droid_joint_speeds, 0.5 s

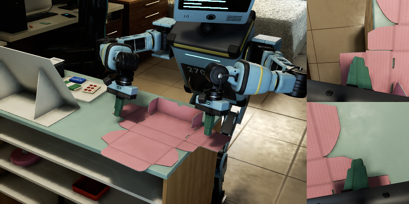R joints 125 27 -80 84 75 -94 56, 642 -150 44, 24 -6 -97, -2 -100 6, 0. L joints 131 39 -85 93 83 -93 36, 610 216 64, 21 4 -98, -29 -95 -11, 0. Torso joints 259. Base. Camera 1686 597 726, -78 -44 -44, -50 86 3

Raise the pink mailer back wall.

[0.00, 0.00, 0.00, 0.00, 0.00, 0.00, 0.00, 1.00, -0.08, -0.11, -0.01, -0.25, -0.14, 0.07, 0.37, 1.00, 0.000, 0.000, 0.000, 0.000]
